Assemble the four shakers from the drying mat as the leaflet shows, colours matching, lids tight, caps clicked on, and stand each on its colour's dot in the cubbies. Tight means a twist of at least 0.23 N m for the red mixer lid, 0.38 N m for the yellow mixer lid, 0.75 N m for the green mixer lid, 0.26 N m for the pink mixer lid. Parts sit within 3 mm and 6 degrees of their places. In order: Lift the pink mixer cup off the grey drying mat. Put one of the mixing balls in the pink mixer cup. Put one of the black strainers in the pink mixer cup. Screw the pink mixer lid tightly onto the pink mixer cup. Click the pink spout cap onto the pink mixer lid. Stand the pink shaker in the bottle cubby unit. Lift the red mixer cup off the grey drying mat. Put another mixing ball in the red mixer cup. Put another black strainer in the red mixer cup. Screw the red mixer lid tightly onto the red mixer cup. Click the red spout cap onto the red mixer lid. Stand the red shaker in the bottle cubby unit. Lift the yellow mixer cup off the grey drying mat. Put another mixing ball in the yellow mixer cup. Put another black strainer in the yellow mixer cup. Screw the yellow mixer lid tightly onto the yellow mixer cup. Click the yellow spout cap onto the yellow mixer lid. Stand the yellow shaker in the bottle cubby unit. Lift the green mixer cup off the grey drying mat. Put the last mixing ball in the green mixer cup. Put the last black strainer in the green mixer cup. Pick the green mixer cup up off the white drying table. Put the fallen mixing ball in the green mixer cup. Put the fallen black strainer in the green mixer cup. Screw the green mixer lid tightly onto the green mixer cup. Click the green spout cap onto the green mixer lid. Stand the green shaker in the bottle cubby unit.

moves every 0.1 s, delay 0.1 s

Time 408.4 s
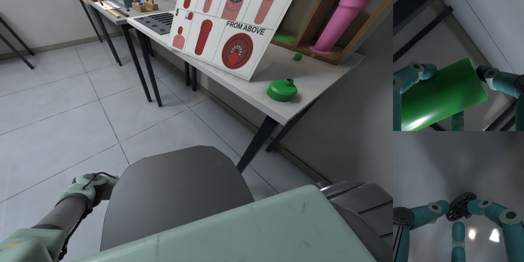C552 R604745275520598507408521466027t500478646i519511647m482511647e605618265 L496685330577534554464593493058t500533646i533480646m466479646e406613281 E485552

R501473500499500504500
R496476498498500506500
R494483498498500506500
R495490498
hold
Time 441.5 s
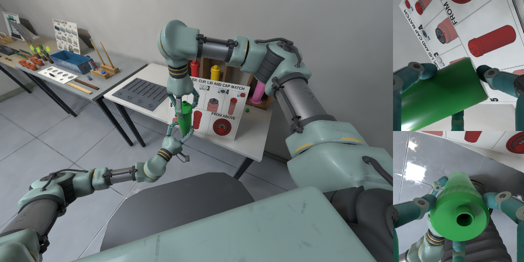C552 R482590354501600501575500433065t500461646i536521646m465521646e550541344 L482623354548500588503600498058t500534646i533480646m467479646e390603278 E485552

R501500499501573501500 L502498498500488499500
R501500499501573501500 L502498499500488500500
R500500498501573501500 L502498499500488500500
R500501498501573501500 L502498499500488500500
R500500498501572501500 L502498498500488500500
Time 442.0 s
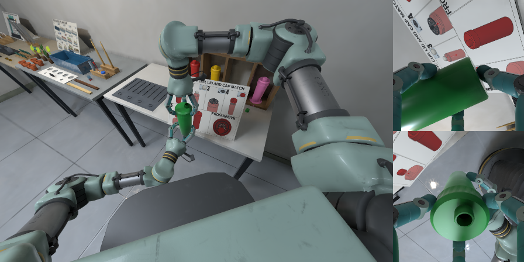C552 R482591354501600501475502403065t500461646i536521646m465521646e550528342 L482623354532501595503600499058t500534646i533480646m467479646e398611276 E485552

R500500498501572501500i462480482 L502498498500488500500
R500500498500572501500 L502498499500488500500e521515498
R500500499501573501500 L502498499500488500500
R500500499501573501500 L502498499500488500500
R500500499501573501500 L502498499500488500500
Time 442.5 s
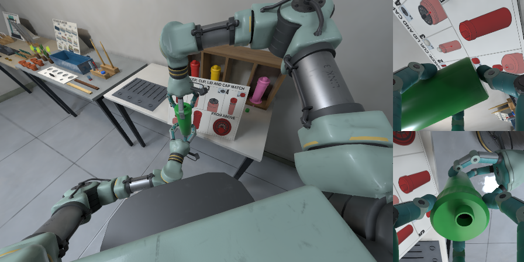C552 R482591354501600501409502458065t500461646i536521646m465521646e549520339 L482623354518500598503600499058t500534646i533480646m466479646e404616275 E485552

R500500499501572501500 L502498499500488500500i463510484
R500500499501572501500 L502498499500488500500
R500500499501572501500e489482492 L502498499500488500500
R500500499501573501500e492487494 L502498499500488500500
R500500499501573501500e496495498 L502498499500488500500i462510484
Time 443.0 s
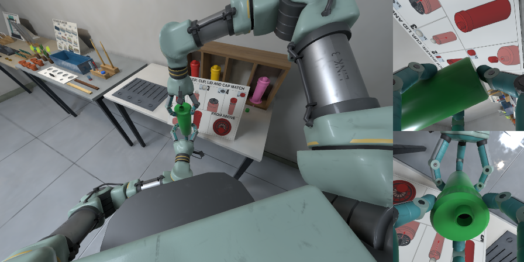C552 R482591354502600501420501560065t500461646i536521646m465521646e545508335 L482623354500500600504600500058t500534646i533480646m466480646e416624272 E485552

R500500499501572501500e497500500 L502498498500489500500i463510484
R500500499501567501500e499503501 L502498498500489501500
R500500499501561501500e498502501 L501498498500490501500
R500500499501551501500e499504502 L501498499500492500500
R500499499501542501500e499503502 L501498499500493500500
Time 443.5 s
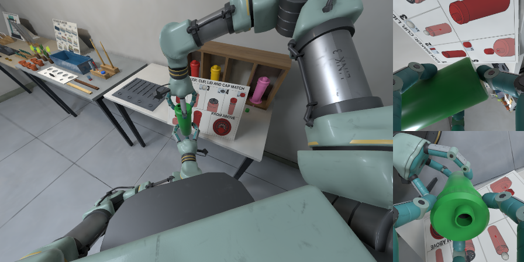C552 R482591354501600500490500600065t500461646i537520646m466522646e544507334 L482623354487501599504600500058t500534646i533480646m466480646e424627270 E485552

R499499499501533500500i461483482m532477484e500506503 L501498498500494500500i464510485
R499499499501528500500i458486482m528475485e500507503
R499499499501523500500i456488482m526473486 L500498498501495500500i465510486
R500499499501519501500i455489482m525472486 L500498499501495500500i466510487
R500499499501514501500 Lm541510481
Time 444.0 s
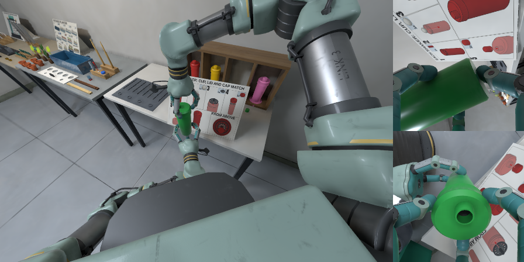C552 R482591354501600500530499596065t500462646i541517646m471524645e545509335 L483623354484501599504600499058t500533646i531480644m464480647e428628270 E485552

Rt501527491i454490482m524471486 Li466510488
Ri454488480 Lt499489497i464511486
hold
Rt501527490i454488480m525471485 Li466510487
Li467509488
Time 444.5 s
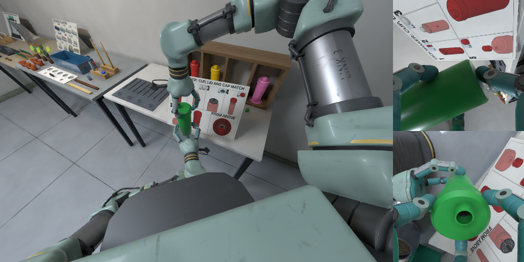C552 R482591354501600500537499593065t500461646i539518646m469523646e545508334 L483623354482502598504600499057t500532645i531481644m465479647e429628270 E485552

R500500500501504500500t501527490i454489480 Lt499489497i466509488
R500500500501505500500 Lt499489497
R500500500501507500500t501528490i455490481m526472485 Lt499489497
R500500500501508500500 Lt499489497
Lt499489497
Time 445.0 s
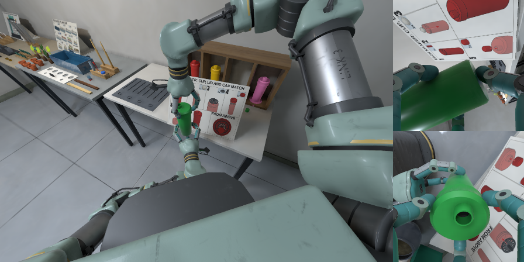C552 R482591354501600500539499592065t500460646i538519646m468521646e545508334 L483623354483502598504600499057t500532645i531481644m465479647e429628270 E485552

R500500500501506500500 Lt499489497
Lt499489497i467508489
Rt501528490i455491481m526471485 Lt499489497
Lt499489497
Lt499489497
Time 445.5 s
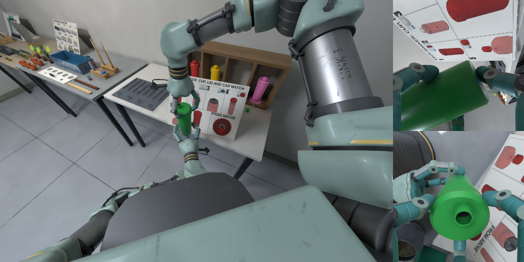C552 R482591354501600500542499591065t500460646i538519646m467521646e544507334 L483623354483502598504600499057t500532645i530482644m465478648e429628270 E485552

Rt501522493i463489486m524479489 Lt499489497i467508489m540512480
Rt500507499i488497498m508492498 Lt499489497
Rt500499500i501500500m500501500 Lt499489497
Rt500498500i501502500m498501500 Lt499489497i467509488
Rt500498500i501504500m496500500 Lt499489497
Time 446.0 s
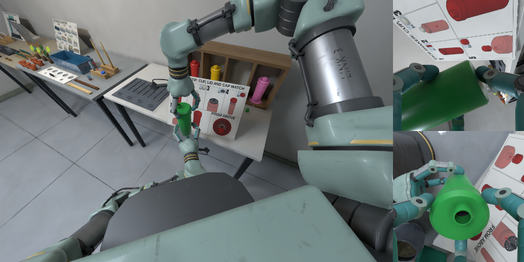C552 R482591354501600501543499590069t500457646i541517646m468523646e544507334 L483623354482502598504600499056t500532645i531481645m466479647e429628270 E485552

Rt500498500i503504500m496500500 Lt499489497i465509486
Rt500494500i504504500m491503500 Lt499489497
Rt500494500i503504500m490503500 Lt499490497m538513482
Rt500494500i501503500m493502500 Lt499490497
Rt500499500m498500500 Lt499489497
